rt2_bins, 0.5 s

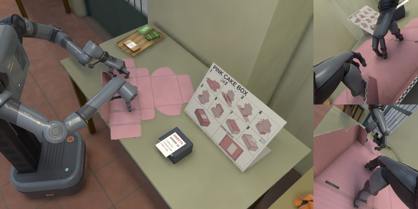R 607 -31 15, 3 3 -100, 6 100 3, 96, tips 16 -11 122, 29 102 125, 6 104 123, -18 103 121. L 567 122 48, 18 -4 -98, -95 24 -19, 31, tips 17 -14 109, 27 -79 110, 6 -44 75, -13 -40 66. Base. Camera 655 -959 1107, 7 63 -77, 99 -10 0

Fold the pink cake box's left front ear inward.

0 128 128 128 128 128 128 6 128 128 128 128 128 128 128 128 128 128 128 128 103 102 112 134 145 128 171 128 129 129 128 128 128 128 128 128 128 128 128 128 128 128
